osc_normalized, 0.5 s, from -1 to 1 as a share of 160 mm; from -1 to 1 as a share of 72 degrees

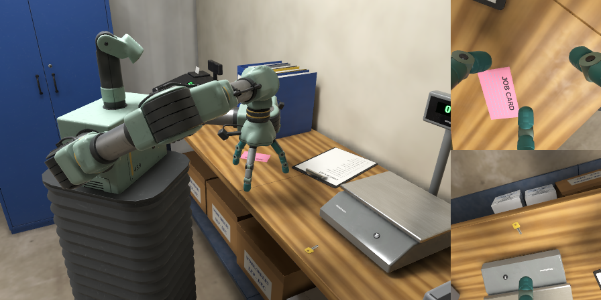R 453 2 273, 0 0 -100, 0 100 0, 142, tips 0 -82 147, 71 41 147, -71 41 147. L 362 515 165, 28 4 -96, 31 -95 5, 79, tips 0 53 147, 38 -22 147, -39 -22 147. Camera 667 -812 737, -31 85 -43, 94 34 -1

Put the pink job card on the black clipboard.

[0.000, 0.000, 0.000, 0.000, 0.000, 0.000, -1.00, 0.000, 0.000, 0.000, 0.000, 0.000, 0.000, 0.000, 0.000, 0.000, -0.172, 0.334, -0.130, -0.042, -0.158, 0.155, 0.37, 0.000, -0.112, 0.000, -0.060, 0.033, 0.001, 0.062, 0.033, 0.001]
